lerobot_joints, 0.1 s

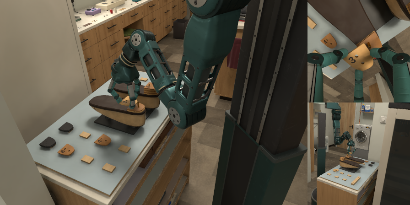R joints 75 7 124 30 -101 145, 221 -316 168, 1 1 -100, -90 43 0, 51, tips 0 -34 151, 30 17 151, -30 17 152. Torso joints 832. Base. Camera 351 427 664, -24 -79 -57, -94 33 -5
{"j1.pos": 75.2, "j2.pos": 7.1, "j3.pos": 124.2, "j4.pos": 30.3, "j5.pos": -101.1, "j6.pos": 144.9, "grip.pos": 35, "thumb_x.pos": 0.0, "thumb_y.pos": -33.5, "thumb_z.pos": 151.2, "index_x.pos": 29.7, "index_y.pos": 17.1, "index_z.pos": 151.3, "middle_x.pos": -29.7, "middle_y.pos": 17.1, "middle_z.pos": 151.6, "t1.pos": 831.8, "forward.pos": 0.0, "left.pos": 0.0, "turn_left.pos": 0.0}

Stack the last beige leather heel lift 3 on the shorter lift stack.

{"j1.pos": 79.5, "j2.pos": 8.0, "j3.pos": 123.1, "j4.pos": 32.2, "j5.pos": -102.7, "j6.pos": 141.7, "grip.pos": 25, "thumb_x.pos": 0.0, "thumb_y.pos": -23.5, "thumb_z.pos": 148.0, "index_x.pos": 15.6, "index_y.pos": 9.2, "index_z.pos": 146.8, "middle_x.pos": -14.6, "middle_y.pos": 8.2, "middle_z.pos": 146.1, "t1.pos": 831.8, "forward.pos": 0.0, "left.pos": 0.0, "turn_left.pos": 0.0}
